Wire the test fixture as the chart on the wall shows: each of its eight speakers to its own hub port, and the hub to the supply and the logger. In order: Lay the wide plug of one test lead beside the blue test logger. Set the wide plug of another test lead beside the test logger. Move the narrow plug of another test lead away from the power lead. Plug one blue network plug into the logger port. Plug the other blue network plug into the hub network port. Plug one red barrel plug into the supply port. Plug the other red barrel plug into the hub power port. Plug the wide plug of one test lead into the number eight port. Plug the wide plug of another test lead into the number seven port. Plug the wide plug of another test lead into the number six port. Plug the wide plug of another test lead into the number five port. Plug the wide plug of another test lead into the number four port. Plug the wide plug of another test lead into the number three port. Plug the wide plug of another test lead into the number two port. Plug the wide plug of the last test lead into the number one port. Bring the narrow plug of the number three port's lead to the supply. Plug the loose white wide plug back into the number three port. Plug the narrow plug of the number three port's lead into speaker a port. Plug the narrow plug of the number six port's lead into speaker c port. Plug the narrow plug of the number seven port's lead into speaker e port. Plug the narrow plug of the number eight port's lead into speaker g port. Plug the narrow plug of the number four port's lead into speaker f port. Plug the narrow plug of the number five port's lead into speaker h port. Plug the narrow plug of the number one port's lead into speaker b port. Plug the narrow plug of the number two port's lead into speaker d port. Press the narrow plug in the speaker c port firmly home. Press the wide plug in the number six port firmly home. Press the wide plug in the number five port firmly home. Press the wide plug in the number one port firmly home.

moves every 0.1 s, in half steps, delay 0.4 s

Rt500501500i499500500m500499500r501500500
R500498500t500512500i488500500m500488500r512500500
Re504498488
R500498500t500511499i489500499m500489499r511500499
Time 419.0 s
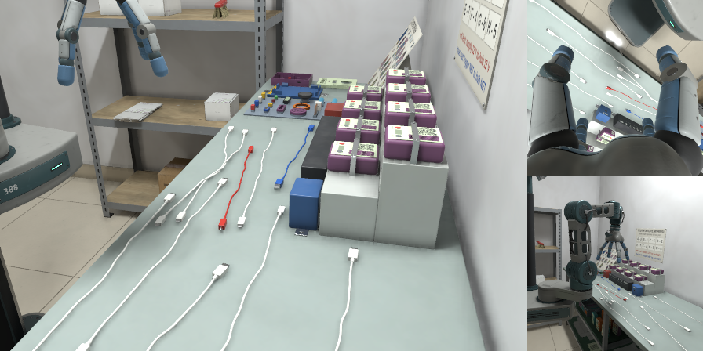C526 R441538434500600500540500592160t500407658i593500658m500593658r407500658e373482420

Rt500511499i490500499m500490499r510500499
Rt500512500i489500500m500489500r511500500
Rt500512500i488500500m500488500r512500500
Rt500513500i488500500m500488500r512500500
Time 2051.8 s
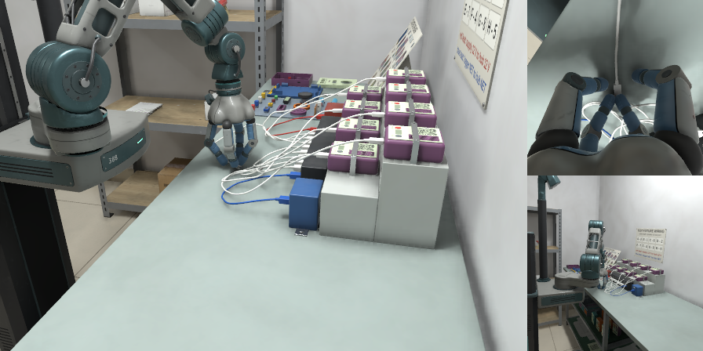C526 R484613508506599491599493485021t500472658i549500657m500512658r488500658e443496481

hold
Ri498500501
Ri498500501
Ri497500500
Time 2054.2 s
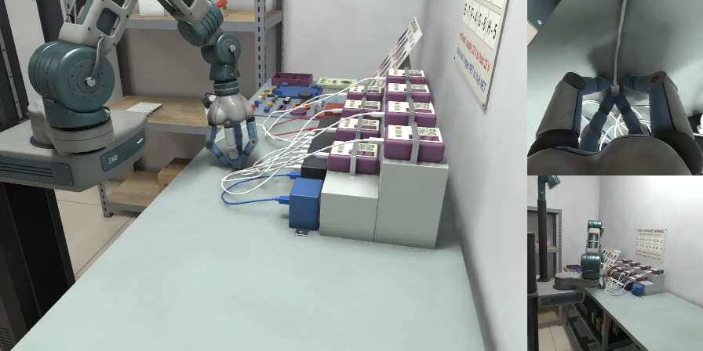C526 R485614509511598487599488494020t500472658i531500658m500511657r487500658e443496484

R500502500502500501500
R501502498504502505500
R503502499504502505500
R503502499504502505500
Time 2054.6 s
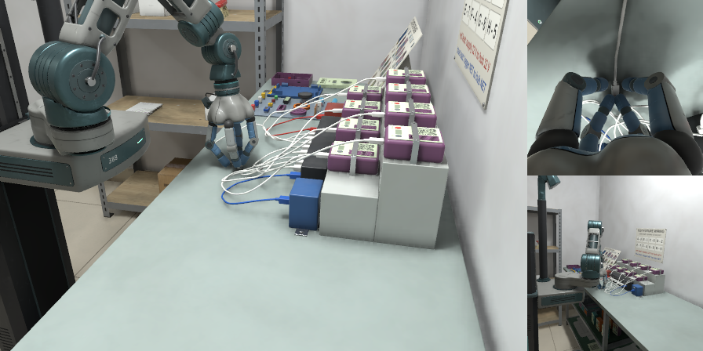C526 R485614509511598487599488494020t500472658i529500658m500511657r488500658e443496484

hold
hold
R500500500502500501500
hold
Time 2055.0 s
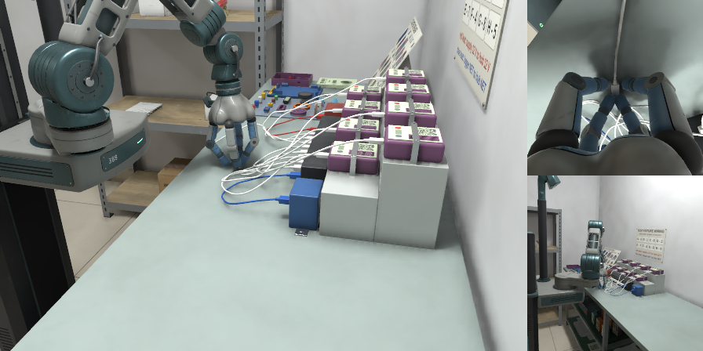C526 R485614509509599489599490493021t500472658i529500658m500511658r488500657e443496483

hold
Rt500505500i495500500m500494500r505500500
hold
Rt500505500i495500500m500494499r505500500
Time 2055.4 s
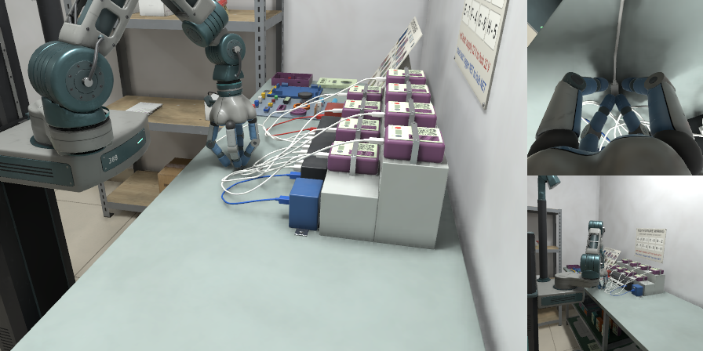C526 R485614509508599491599491492021t500472658i529500658m500512658r489500657e444496483

R498502499t500505500i495500500r505500499
Rt500505500i495500500
Rt500505500i495500500
Rt500505500i495500500m500495498
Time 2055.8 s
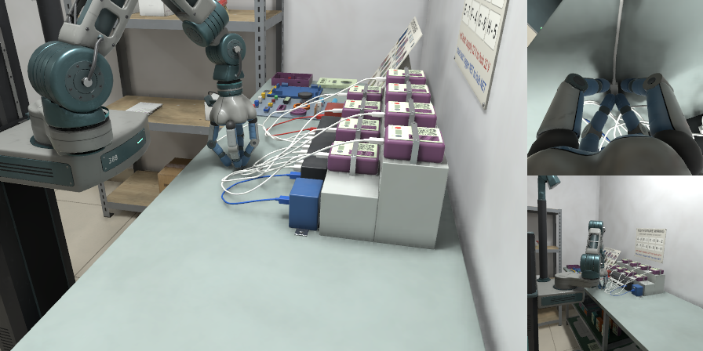C526 R485613509508599491599491492016t500476658i525500658m500511660r489500659e444496482

Rt500505500i495500500r504500498
Rt500506500i495500500
Rt500501500i494500500
Rt500500499i494500500
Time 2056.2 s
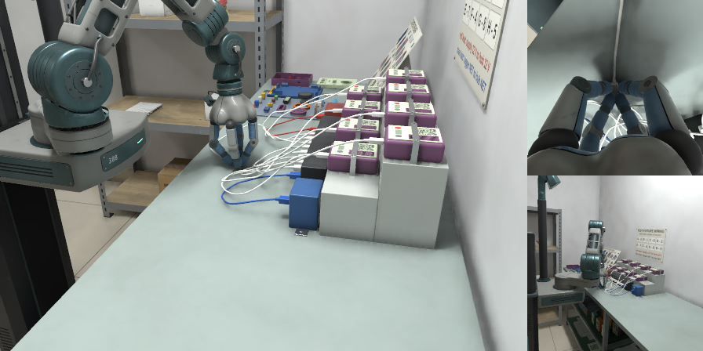C526 R485613509508599491599491492010t500482658i519500658m500511660r490500659e443496482

Rt500503499i498500499m500494497r505500498
Rt500506497i494500496m500489494r510500495
Rt500510496i490500494m500485492r514500492
Rt500511495i487500493m500482491r517500491
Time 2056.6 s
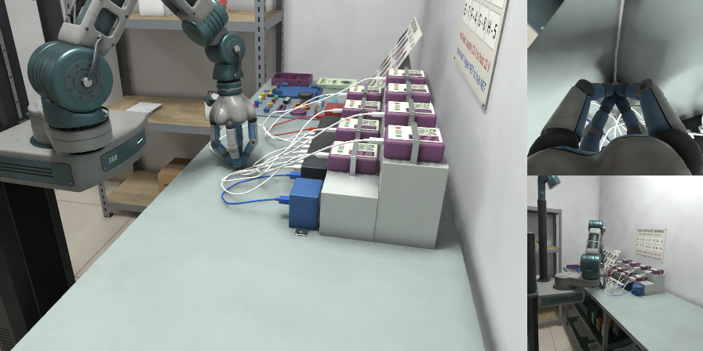C526 R485613509508599491599491492007t500485658i514500658m500511660r490500659e443496482

Rm500483491
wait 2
R500502500
R500498500
R500492500
R500482500
R502472501
R504462502500498500500
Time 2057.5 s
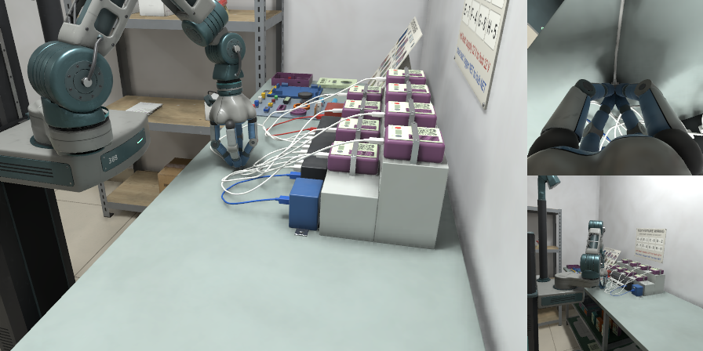C526 R485613509508599491599491492005t500486658i514500658m500510659r490500659e443496482

R512454508498490499500
R521448515498484499500
R531448523496476498500
R540448527496470498500
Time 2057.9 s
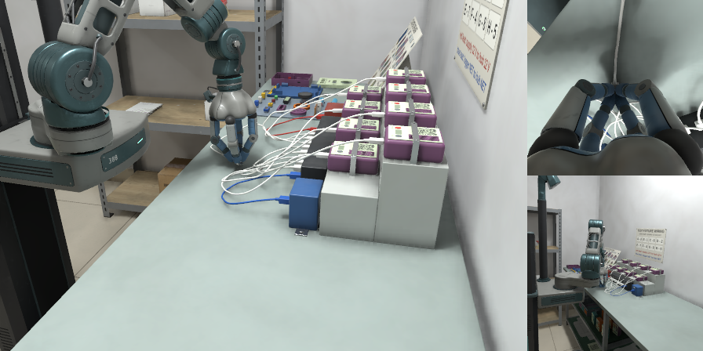C526 R485609509508599491599491492005t500486658i514500658m500510659r490500659e441493480

R547450531496468498500
R553454529499466497500
R559462526501466498500
R562470523500468500500
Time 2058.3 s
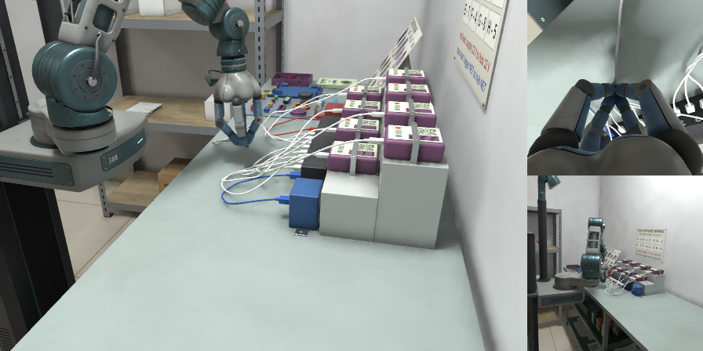C526 R490598513510599491599490507005t500486658i514500658m500510659r490500659e441491480

R568476521500470500500
R571482516500472500500
R572490508500478500500
R572500501500484500500e543528513
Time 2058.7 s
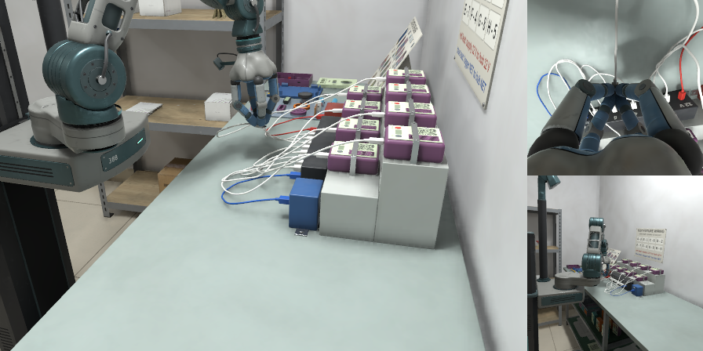C526 R500589518513599493595489528005t500486658i514500658m500510659r490500659e444491481

R567510496500490500500
R559518490501494498500
R549526492501496498500
R539530493
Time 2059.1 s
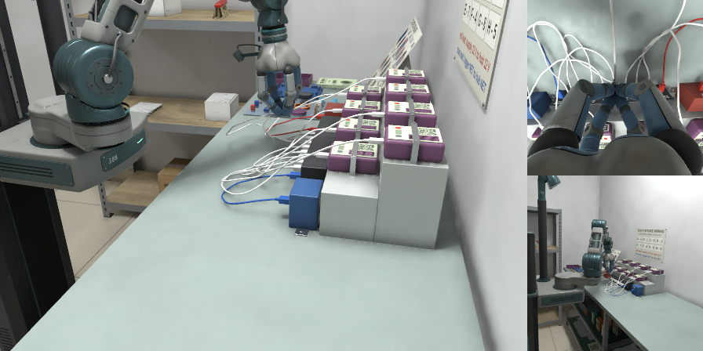C526 R517585522513599496587491548005t500486658i514500658m500510659r490500659e455496486

R525526495
R513522496
R505518498
R503512499
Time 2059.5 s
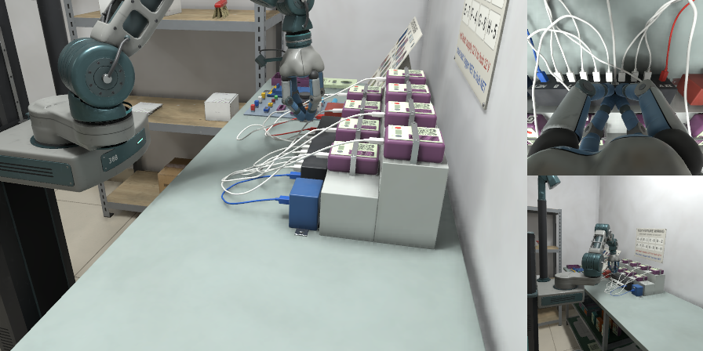C526 R528589520513599496585491552005t500486658i514500658m500510659r490500659e462500487

R500508500
R500506500
hold
hold
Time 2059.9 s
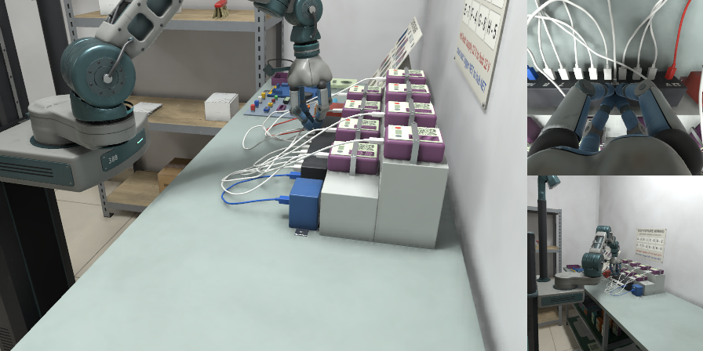C526 R532594519513599496585490552005t500486658i514500658m500510659r490500659e465503488

Rt500497500i502500500
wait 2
Rt500497500i502500500
Rt500497500i502500500
Rt500497500i502500500
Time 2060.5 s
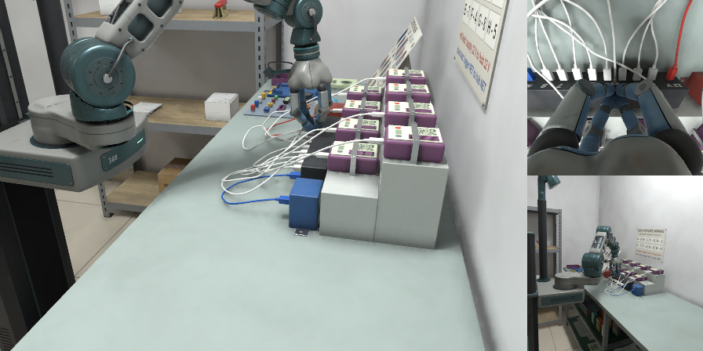C526 R532595519514599497585490552006t500484658i515500658m500509659r491500659e465503488

Rt500497500i502500500
Rt500497500i502500500
Rt500497500i502500500
Rt500497500i502500500
Rt500497500i502500500
Rt500497499i502500500
Rt500497500i502500500
Rt500497500i502500500
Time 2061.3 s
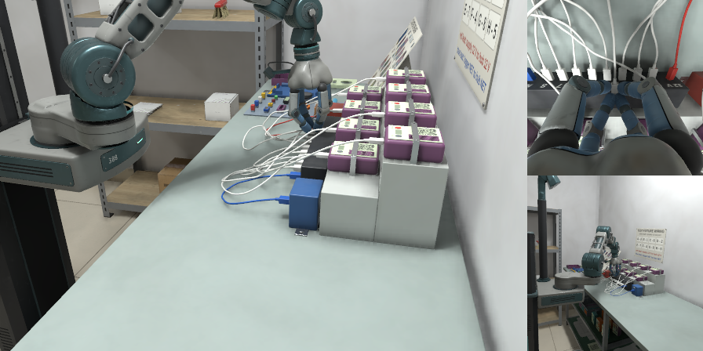C526 R532595519514599497585490552013t500477658i519500658m500509659r491500659e465503488

Ri502500500
Ri502500500
Ri502500500
Ri502500500
Ri502500500
Ri502500500
Ri502500500
Ri502500500
Ri502500500
Ri502500500
hold
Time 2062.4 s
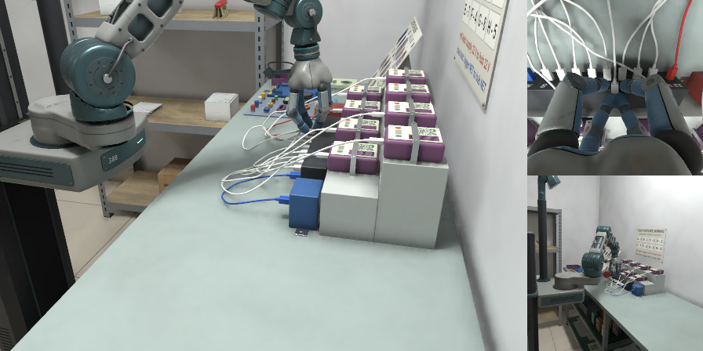C526 R532595519514599497585490552018t500472658i527500658m500509659r491500659e465503488

hold
R498504499498500495500
R497506501497500489500
R496506500494500481500r516500491
R495508502493500474500
R495510502492500467500
R495510502491500464500
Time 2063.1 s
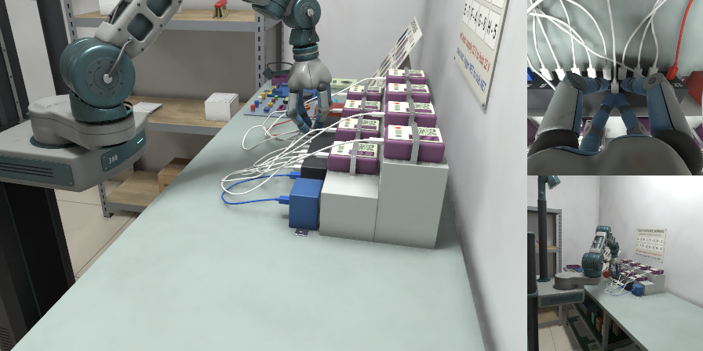C526 R532595519518598496584487552018t500472658i528500658m500509659r491500659e464502489

R497510501490500466500
R497508501491500469500
R497508501492500476500
R498506499495500484500
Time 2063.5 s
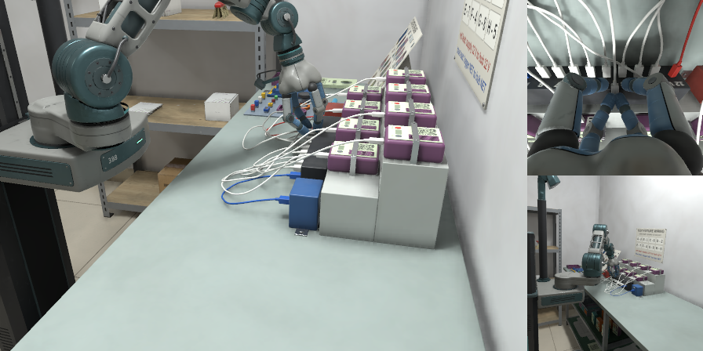C526 R531596520539591491580471553018t500472658i528500658m500509659r491500659e456500490

hold
hold
hold
R500504500498500495500
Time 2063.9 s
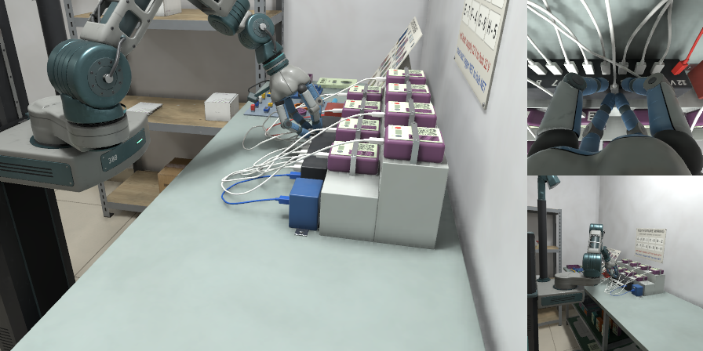C526 R531596520555582486573460555018t500472658i528500658m500509659r491500659e452500494

R500506500497500489500
hold
hold
hold
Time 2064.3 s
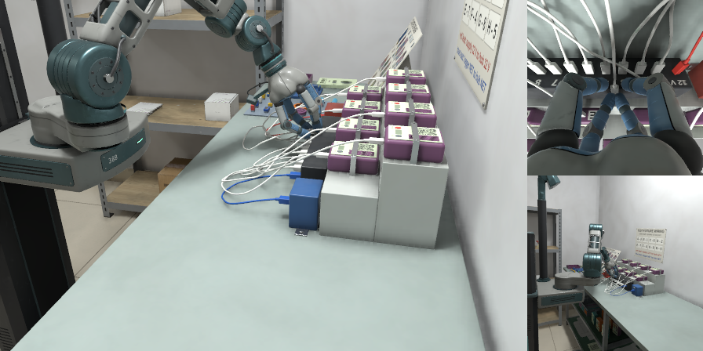C526 R531596520557581486572459555018t500472658i528500658m500509659r491500659e451501494

R500504500500500500500t500506499i494500499m500496498r504500498
Rm500497498r503500498
Rt500505500i494500499m500497498r503500498
Rt500504500i495500500
Rt500499500i496500500
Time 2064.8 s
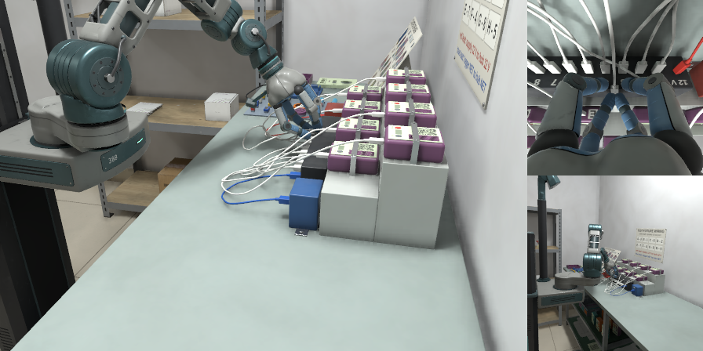C526 R531596520560579485571457555018t500472658i528500658m500509659r491500659e451501495

Ri496500500
Rt500504499i497500498m500491496r508500496
Rt500507498i493500497m500488494r512500494
hold
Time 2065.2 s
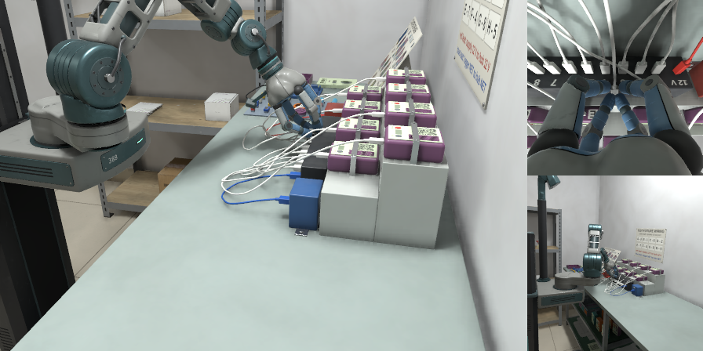C526 R531597520560579485571456555014t500478658i521500657m500511659r490500659e451501495

Rt500505498i492500496m500487493r512500493
Rt500506498i492500496m500486493r513500493
Rt500507497i491500495m500485491r515500492
Ri490500495m500483491
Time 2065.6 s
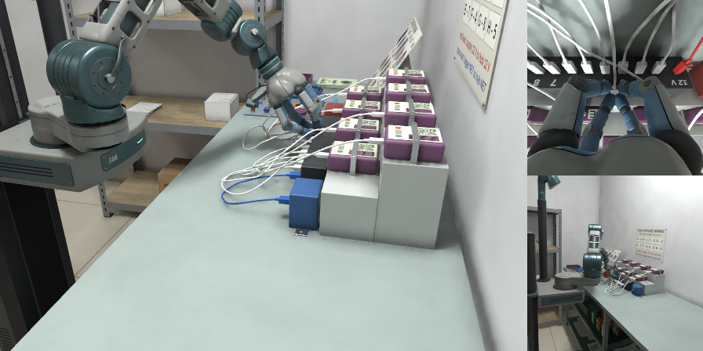C526 R532597520560579485571456555012t500479657i519500657m500510659r490500659e451501495

Rt500508496i489500494m500482490r517500490
Ri488500494m500481489r518500490
Rt500509496i487501493m500480488r519500489
R498502499i486501493m500479488r520500488
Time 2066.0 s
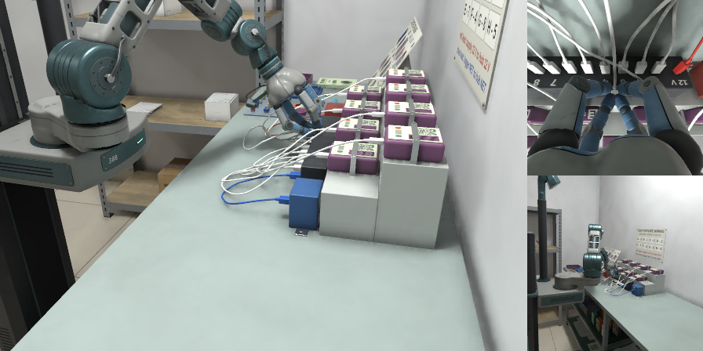C526 R532597520560579485571456555011t500480657i518500656m500510659r490500658e451501495

Rt500510495i485501492m500478487r521500487
Rt500511494i484501491m500477485r522500486
Rt500512494i483501490m500476484r523500485
R496502500t500512494i481501490m500475484r524500485
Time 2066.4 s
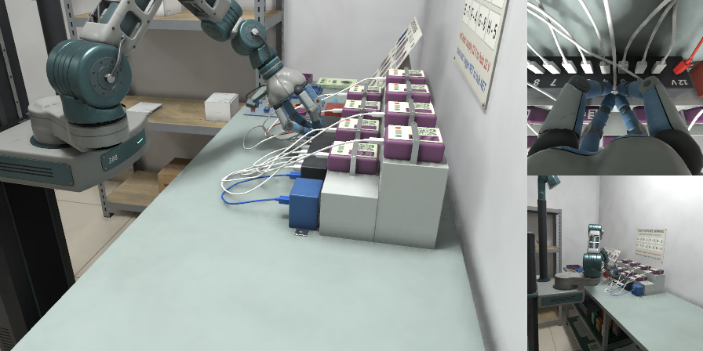C526 R532597520560579485571456555010t500480657i518500656m500510659r491500658e451501495

Rt500513494i481501489m500474483r525500484
Rt500514493i480501488m500473482r526500482
Ri479501488m500472481r527500482
Rt500515492i478501487m500471480r528500481
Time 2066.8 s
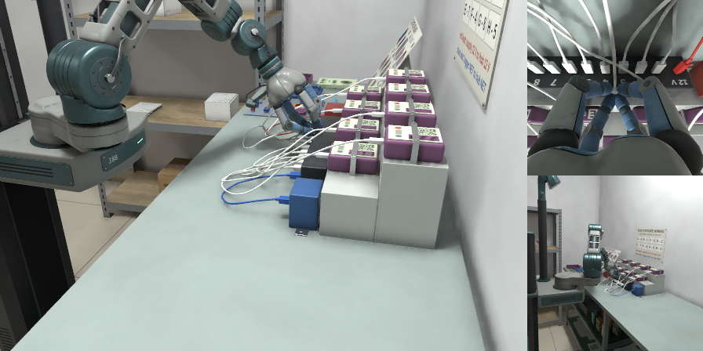C526 R532596520560578485571456555009t500481656i518500656m500509658r491500658e451501495

Rt500516492i477501486m500470479r529500480
Rt500516491i476501485m500469478r530500478
Rt500517491i475502485m500468477r531500478
Ri474502484m500467476r532500477
Rt500518490i473502483m500466475r533500476
Rt500519490i472502482m500465474r534500475
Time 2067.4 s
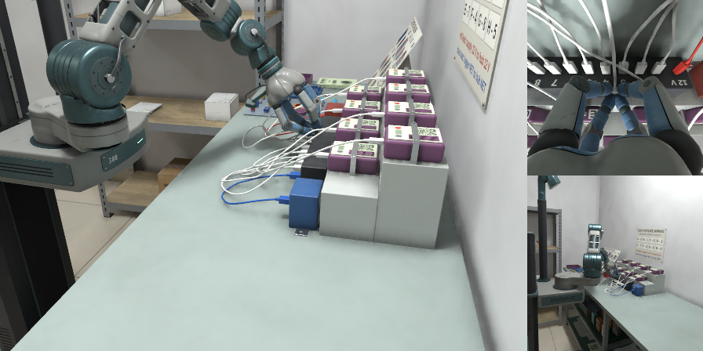C526 R531596520560578485571456555009t500481656i517500656m500509658r491500658e451501495

Rt500519489i471502481m500465473r535500473
Rt500520488i470502480m500464471r536500472
Rt500519490m500482488r517500488
Rm500508500r492500500
hold
Rm500519507r481500507
Rm500519506r481500506
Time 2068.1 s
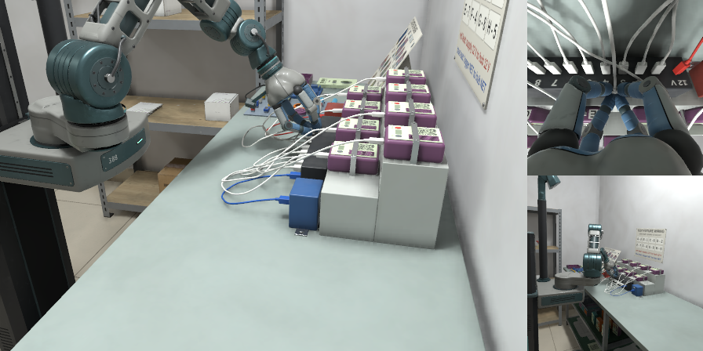C526 R531596520560579485571456555008t500482656i517500656m500509658r491500658e451501495

Rm500519505r481500505
Rm500520504r480500504
Rm500520503r480500503
Rm500520501r480500501
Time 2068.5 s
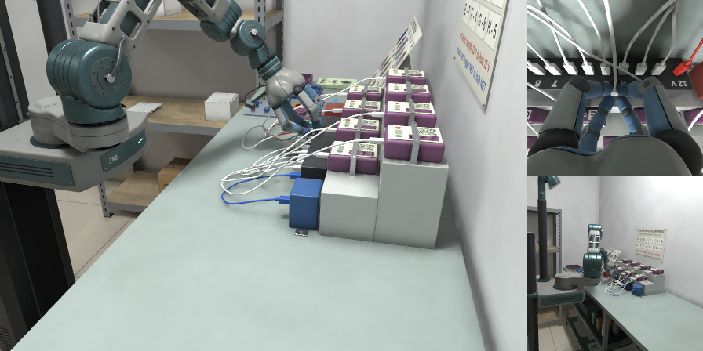C526 R531597520560579485571457556021t500481656i517500655m500522662r478500661e451501495

Rm500521500r479500500
Rm500521499r479500499
hold
hold
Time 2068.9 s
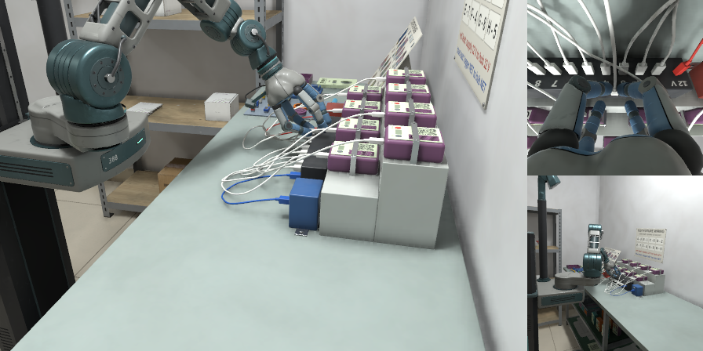C526 R531597520560579485571457555045t500481656i517500655m500546667r454500666e451501495

R498498499
R496494500
R487490503
R481484506
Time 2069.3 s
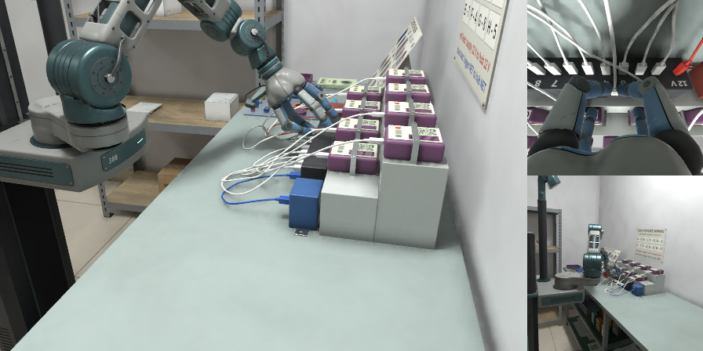C526 R531597520560579485571457555067t500481656i517500655m500568666r432500665e451501495

R477472506
R475458505
R478442504
R482432504
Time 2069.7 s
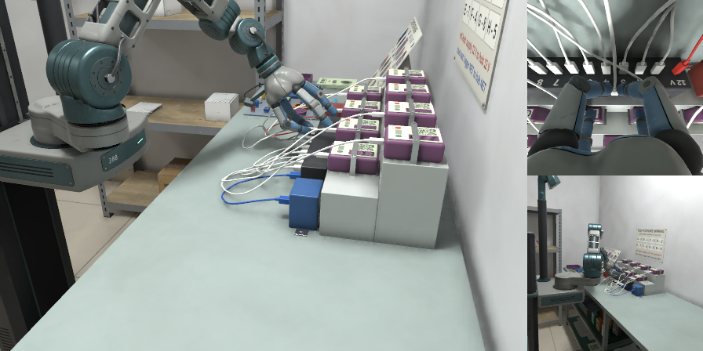C526 R529595520560579485571456555069t500481656i517500655m500569666r431500665e449500495

R496432503
R514440498499502497500
R542456492
R566472489498502495500e528514507
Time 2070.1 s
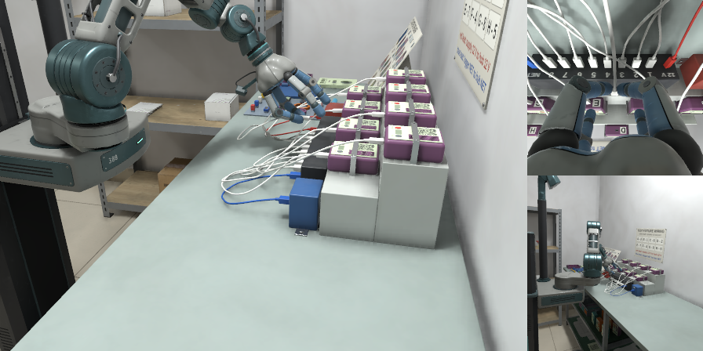C526 R524585521560579486571456556069t500481656i517500655m500569666r431500665e443494491

R586484486498502495500e539524511
R592490482499502493500
R588494482499500493500
R574498486498500495500
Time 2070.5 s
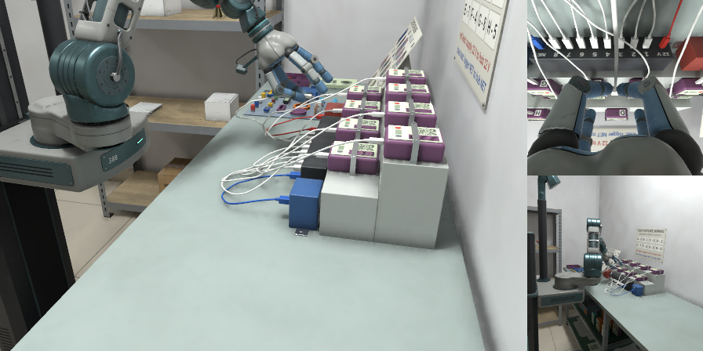C526 R530573520561578485571456555069t500481656i517500655m500569666r431500665e445493490

R552500491
R530500493
R513500496
hold
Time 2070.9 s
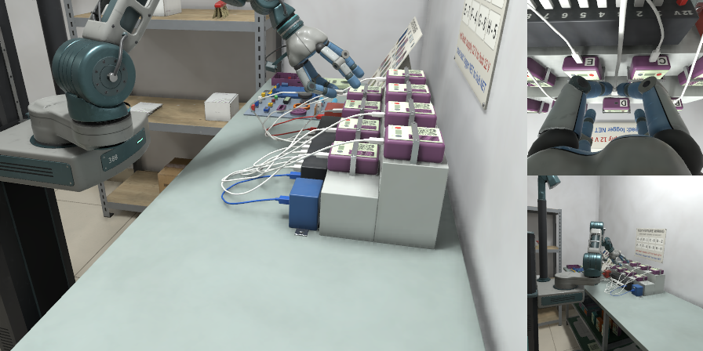C526 R548572517564575483570454555069t500481656i517500655m500569666r431500665e455498492

R501500503501500498500
hold
hold
Rm500507497r493500497
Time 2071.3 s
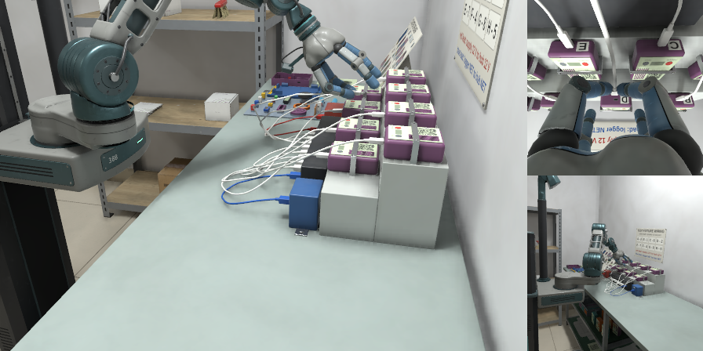C526 R554572515564575482569453555069t500481656i517500655m500569666r431500665e458499493

hold
Rm500507497r493500497
Rm500507496r491500496
Rm500507496r490500496
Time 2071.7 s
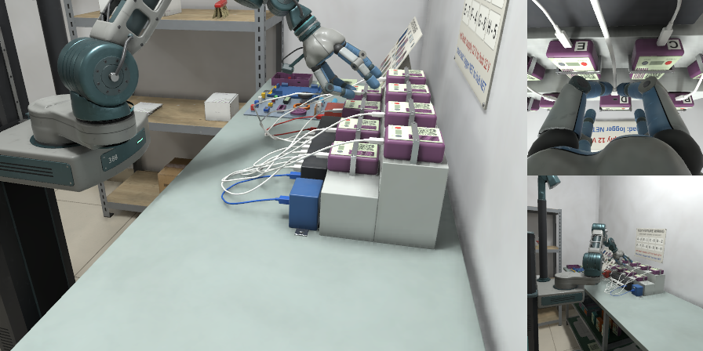C526 R554572516565574483569453555070t500481656i517500655m500571665r429500665e457499493

Rm500507496r491500496
hold
hold
hold
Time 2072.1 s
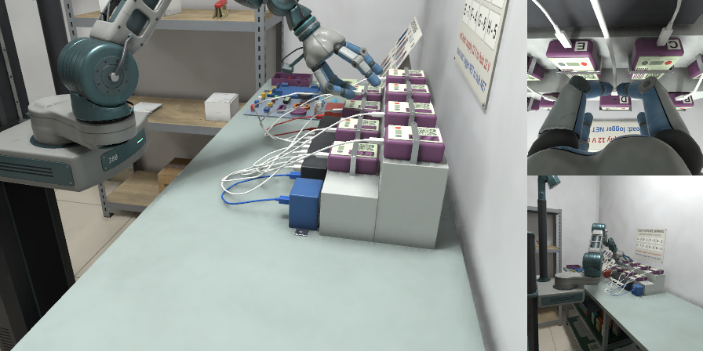C526 R554572516565574483569453555079t500481656i517500655m500580661r419500660e457499493

R505500498498500499500
R515500497496498500500
R527502496491496500500
R535502493488496501500
R536502491489498499500
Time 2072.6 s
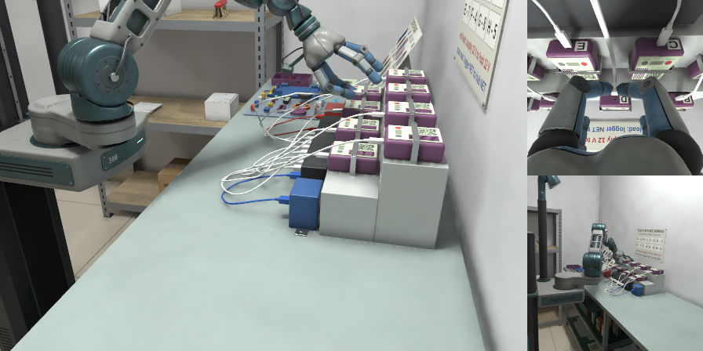C526 R554572516565574483569453555084t500481656i517500655m500584658r413500658e458499493

R529500492492498498500
R518500496496498500500
R511498497
hold
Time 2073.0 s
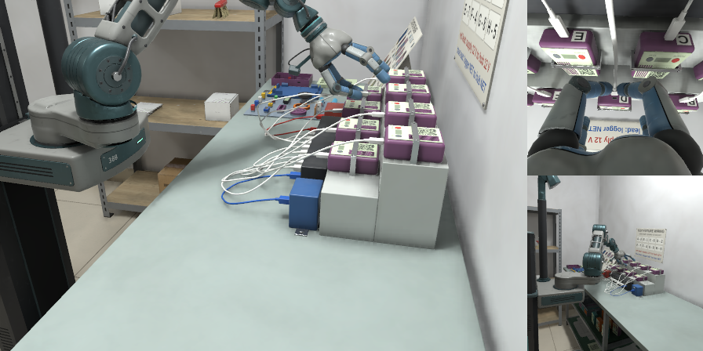C526 R559572515565574480568456559084t500481656i516500655m500584658r413500658e461501495

hold
hold
R503500499
R507500499
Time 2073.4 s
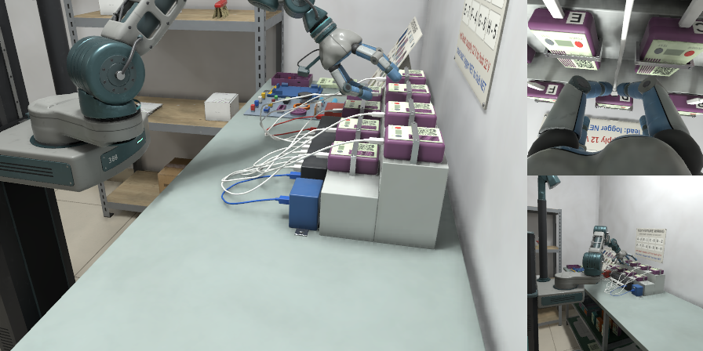C526 R564572513565573478567459561084t500481656i516500655m500584658r413500658e465503497

R510502498
R510500498
R508498497
R508498497
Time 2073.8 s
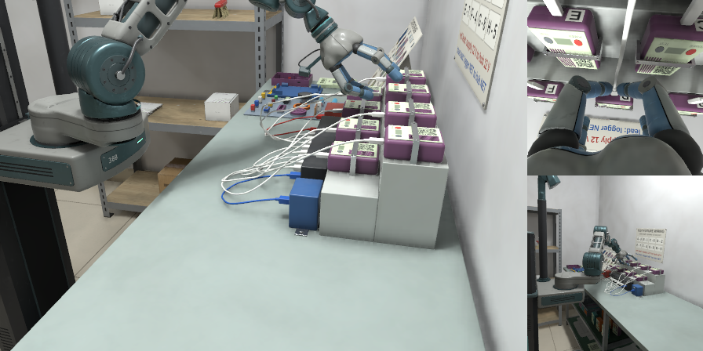C526 R565572513565573478567459561084t500481656i516500655m500584658r413500658e465503497

R509500496
R509500496
R510500494
R510500494
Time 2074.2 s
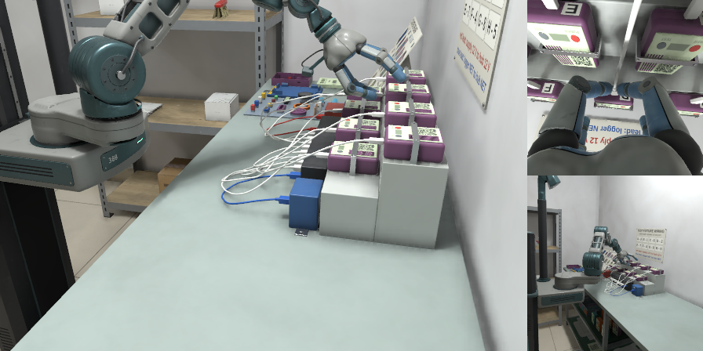C526 R566572513565573478567459561084t500481656i516500655m500584658r413500658e466504497

R513500493
R513498493
R513500493
R513500493502500496500
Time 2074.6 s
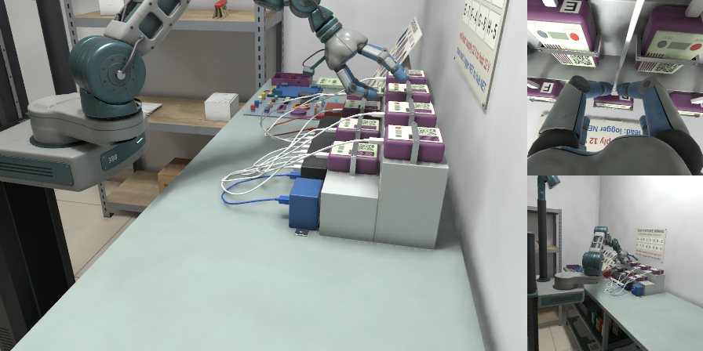C526 R567572513565573478567459561084t500481656i516500655m500584658r413500658e467504497

hold
hold
hold
hold
